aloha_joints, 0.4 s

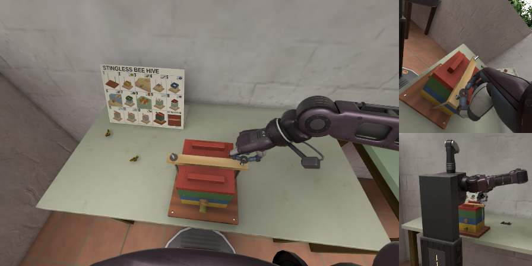R joints 109 64 -114 134 107 -45 -28, 335 -103 255, 0 0 -100, 2 100 0, 11, tips 14 24 90, 14 56 91, 5 38 53, -9 35 47, -18 35 43. Torso joints 751. Base. Camera 125 4 644, 60 5 -80, 8 -100 0
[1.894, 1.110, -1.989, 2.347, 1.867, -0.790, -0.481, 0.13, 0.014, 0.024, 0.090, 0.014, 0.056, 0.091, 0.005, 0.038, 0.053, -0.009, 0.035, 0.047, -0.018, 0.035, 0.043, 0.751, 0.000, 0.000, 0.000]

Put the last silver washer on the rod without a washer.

[1.885, 1.112, -1.994, 2.350, 1.853, -0.782, -0.479, 0.00, 0.015, 0.029, 0.088, 0.015, 0.050, 0.089, 0.005, 0.038, 0.053, -0.009, 0.035, 0.047, -0.018, 0.036, 0.043, 0.751, 0.000, 0.000, 0.000]
